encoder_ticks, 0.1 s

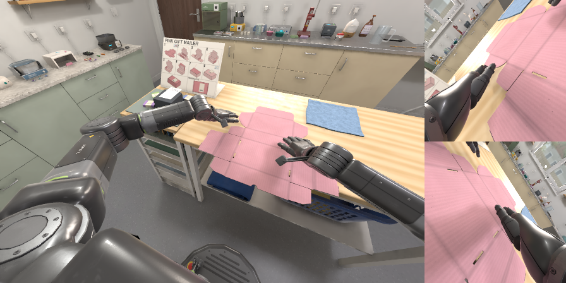R joints 67 37 -74 109 32 -73 48, 528 -106 863, 14 -11 -98, 93 35 9, 29, tips 56 104 74, 27 143 97, 4 153 102, -18 145 98, -40 123 85. L joints 70 47 -73 91 54 -52 27, 601 218 859, 10 2 -99, -93 35 -9, 29, tips 56 -104 74, 27 -143 96, 4 -153 102, -18 -145 97, -40 -123 85. Torso joints 265. Base. Head 24 44. Camera 99 34 1354, 61 29 -74, 41 -91 -3
2806,2472,1207,3288,2414,1217,2598,29,56,104,74,27,143,97,4,153,102,-18,145,98,-40,123,85,2844,2584,1219,3081,2658,1459,2356,29,56,-104,74,27,-143,96,4,-153,102,-18,-145,97,-40,-123,85,265,0,0,2048,2322,2549

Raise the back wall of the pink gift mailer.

2776,2497,1179,3346,2342,1312,2589,29,55,104,74,27,143,97,4,153,102,-18,145,98,-40,123,85,2811,2623,1229,3018,2812,1627,2136,29,56,-104,75,27,-143,96,4,-153,102,-18,-145,97,-40,-123,85,265,0,0,2048,2322,2549
